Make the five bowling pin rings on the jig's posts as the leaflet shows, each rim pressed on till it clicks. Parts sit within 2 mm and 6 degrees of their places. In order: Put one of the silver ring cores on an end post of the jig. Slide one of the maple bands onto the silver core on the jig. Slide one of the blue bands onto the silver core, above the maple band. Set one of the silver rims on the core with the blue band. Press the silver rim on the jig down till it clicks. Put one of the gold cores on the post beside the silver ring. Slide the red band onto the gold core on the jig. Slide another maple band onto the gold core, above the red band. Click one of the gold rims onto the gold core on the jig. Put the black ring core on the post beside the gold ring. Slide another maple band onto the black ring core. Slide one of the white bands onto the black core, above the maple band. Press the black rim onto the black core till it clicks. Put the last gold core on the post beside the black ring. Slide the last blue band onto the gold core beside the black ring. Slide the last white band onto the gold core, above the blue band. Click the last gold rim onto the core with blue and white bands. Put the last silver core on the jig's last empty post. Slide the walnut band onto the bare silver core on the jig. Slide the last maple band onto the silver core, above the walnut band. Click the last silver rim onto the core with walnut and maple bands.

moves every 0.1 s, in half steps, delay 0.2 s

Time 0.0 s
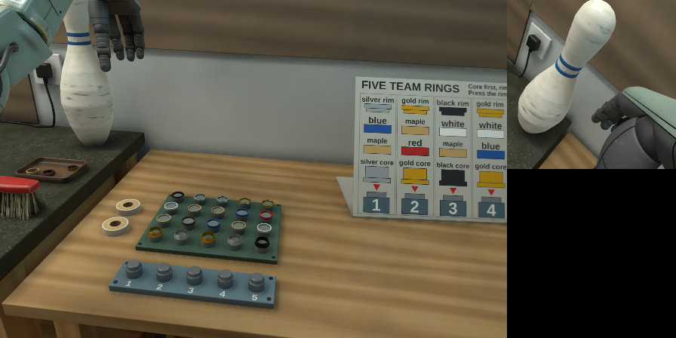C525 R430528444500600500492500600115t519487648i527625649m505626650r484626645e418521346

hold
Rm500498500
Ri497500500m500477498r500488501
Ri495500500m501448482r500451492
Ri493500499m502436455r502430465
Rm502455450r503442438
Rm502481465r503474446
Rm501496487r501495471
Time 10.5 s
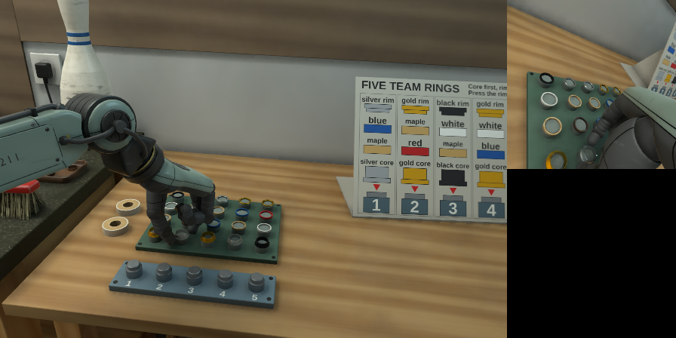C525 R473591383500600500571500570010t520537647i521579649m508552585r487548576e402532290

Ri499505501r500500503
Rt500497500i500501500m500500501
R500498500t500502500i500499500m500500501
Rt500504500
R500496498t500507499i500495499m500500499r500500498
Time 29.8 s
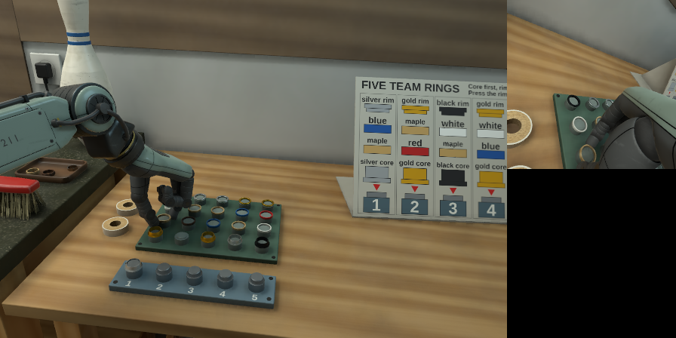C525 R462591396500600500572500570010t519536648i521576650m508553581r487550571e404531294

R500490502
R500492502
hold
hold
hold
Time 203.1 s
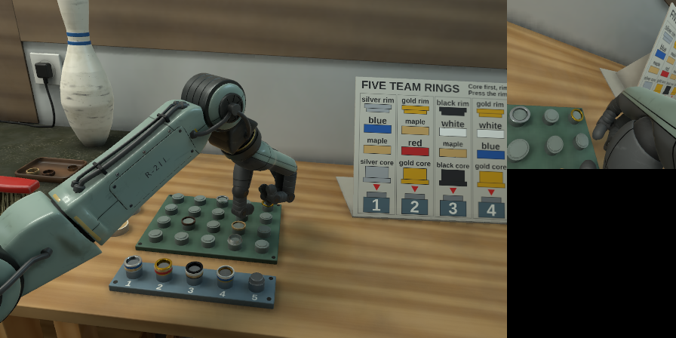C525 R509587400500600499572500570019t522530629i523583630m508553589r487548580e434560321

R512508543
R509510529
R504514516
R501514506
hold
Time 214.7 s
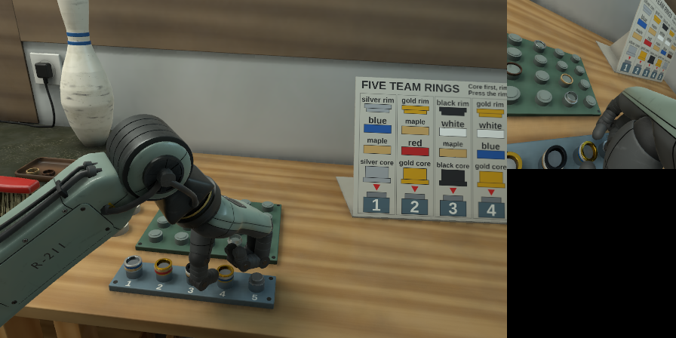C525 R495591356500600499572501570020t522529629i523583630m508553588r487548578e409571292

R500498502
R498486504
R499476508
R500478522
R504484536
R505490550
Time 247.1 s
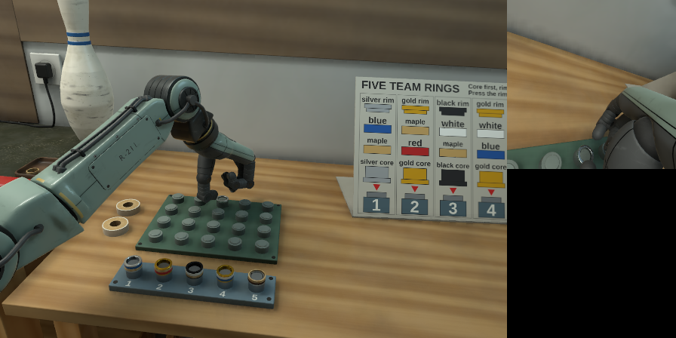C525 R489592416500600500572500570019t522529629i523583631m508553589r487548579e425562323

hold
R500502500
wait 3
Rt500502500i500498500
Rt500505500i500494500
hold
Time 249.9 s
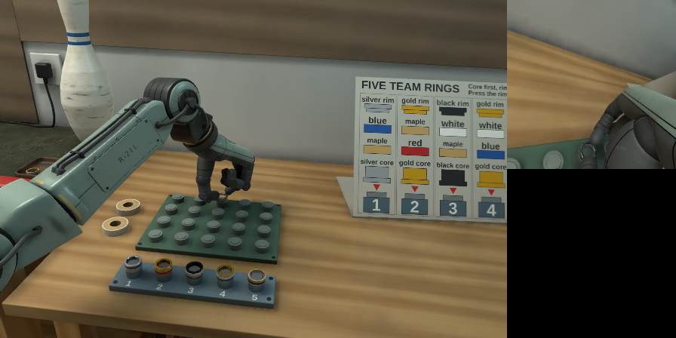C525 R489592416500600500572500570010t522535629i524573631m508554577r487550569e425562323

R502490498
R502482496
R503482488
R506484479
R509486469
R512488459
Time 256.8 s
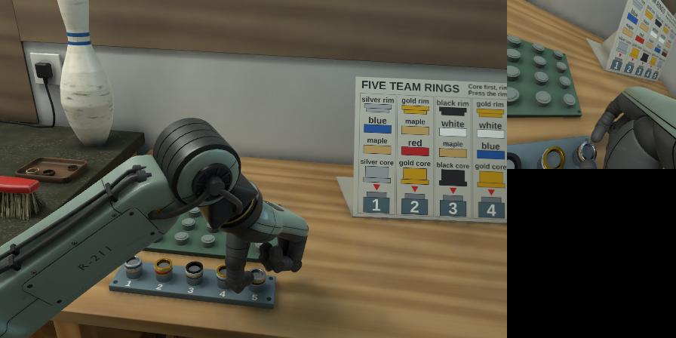C525 R508591355500600500572500570020t522529630i523581630m508553583r487549575e418569296

hold
hold
R498478500r500500501
R496456502
R491446507
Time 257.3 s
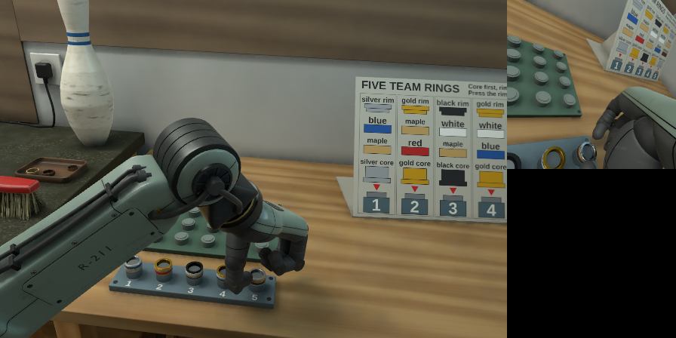C525 R507591355500600500572500570020t522529629i523583630m508552589r487548579e419569296

R483448512t500498500i499502500
R478450518t500495500i499505500m500500501
R473452527t499492504i498508504
R467454533t495490510i497510509
R460458538t496490514i498509513
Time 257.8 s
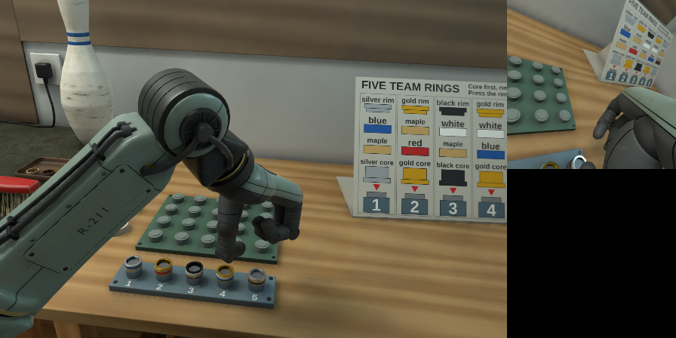C525 R503576358501600500572500570025t522525629i522587631m508552589r487548580e422568299

R454462543t499492514i499510515
R450466547t502490510i500507509
R447470554t503490505i500509504
R443476558t502490502i500510501
R441478558t500490500i500511500
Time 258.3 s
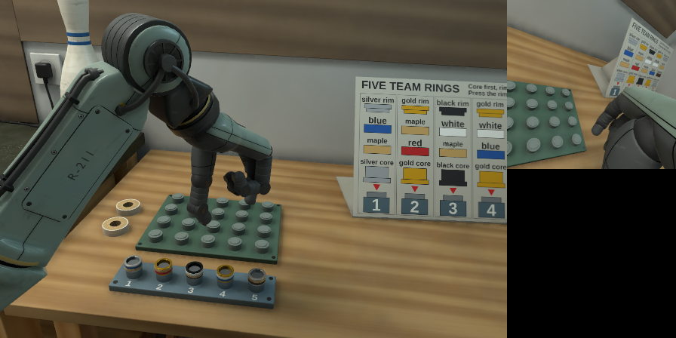C525 R493567368501600500572500570048t519511647i520602649m508552590r487548580e423567304

R441482558t499492500i500507500
R443486558
R445488558t499498500
R449490555
R453492553
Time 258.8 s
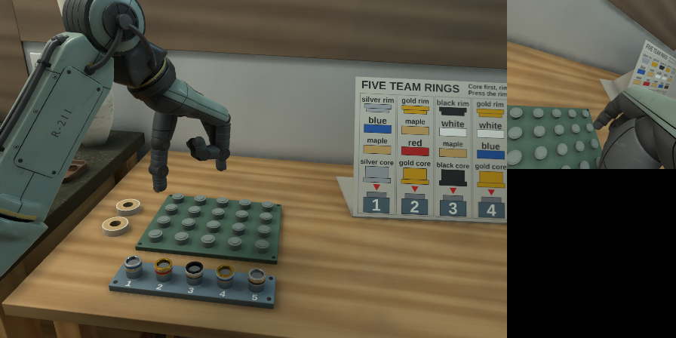C525 R476561386501600500572500570069t520497649i519616650m508552590r487548580e420566314

R458494546
R464494540
R471496533
R478498526
R484500518
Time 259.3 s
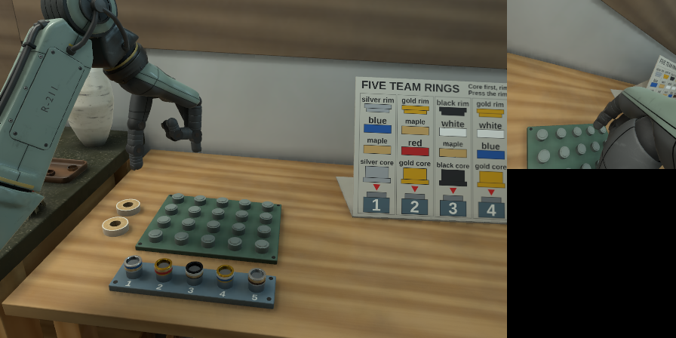C525 R465559398500600500572500570069t519496649i519616650m508552590r487548580e418564320

R489500509
R494500505
hold
hold
hold
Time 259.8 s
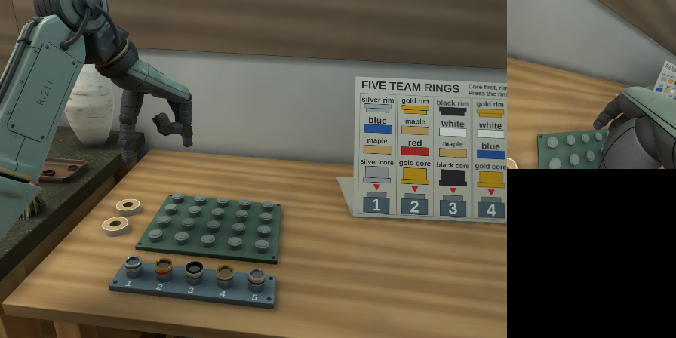C525 R461559403500600500572500570069t519496649i519616650m508552590r487548580e417564323

hold
hold
hold
hold
hold
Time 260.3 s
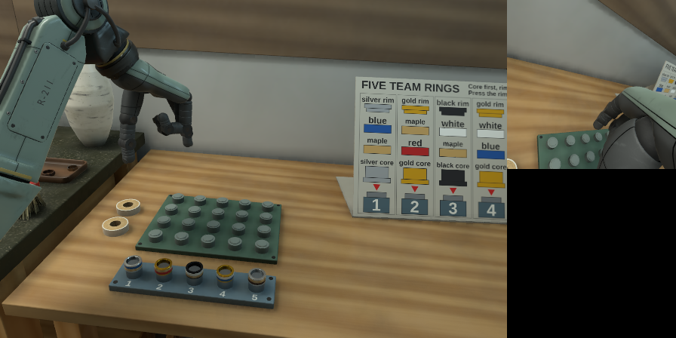C525 R461559403500600500572500570069t519496649i519616650m508552590r487548580e417564323

hold
hold
hold
hold
hold
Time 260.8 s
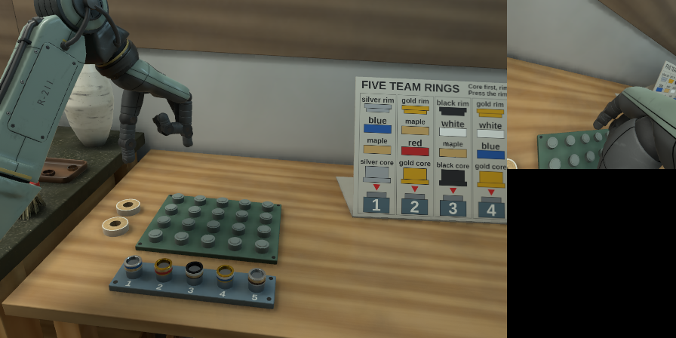C525 R461559403500600500572500570069t519496649i519616650m508552590r487548580e417564323

done
